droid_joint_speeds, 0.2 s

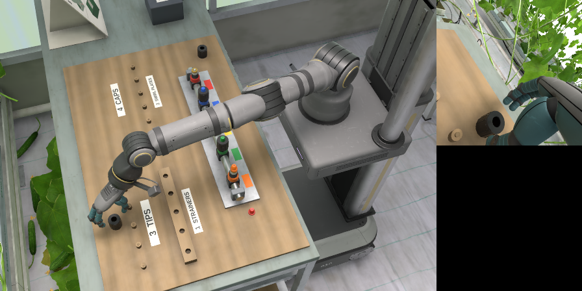R joints 153 -73 133 31 53 49 -14, 708 180 59, 0 0 -100, 97 26 0, 48, tips 13 9 104, 20 69 106, 6 70 106. Torso joints 510. Base. Camera 625 767 1135, -17 -54 -82, -95 30 0

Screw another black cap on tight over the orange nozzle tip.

[-0.02, -0.03, 0.02, 0.08, 0.02, -0.08, -0.05, 0.54, 0.000, 0.030, 0.005, 0.000, -0.021, 0.000, 0.000, -0.030, 0.000, 0.000, 0.000, 0.000, 0.00]
